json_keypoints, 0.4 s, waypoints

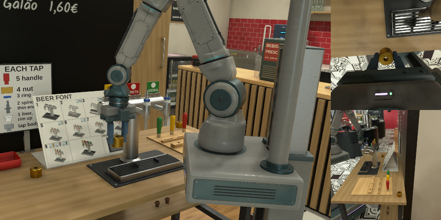R 399 -71 190, 0 1 -100, -77 -64 -1, 40. Base. Camera 227 1037 581, 1 -97 -24, -100 -3 6
{"arm": {"points": [398.5, -72.1, 309.9, 422.2, -52.0, 190.1, 376.0, -90.8, 189.7]}, "base": [0.0, 0.0, 0.000]}

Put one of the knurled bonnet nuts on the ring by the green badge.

{"arm": {"points": [329.5, -162.5, 415.2, 348.8, -145.7, 295.3, 310.5, -177.9, 295.1]}, "base": [0.1, 0.0, 0.000]}
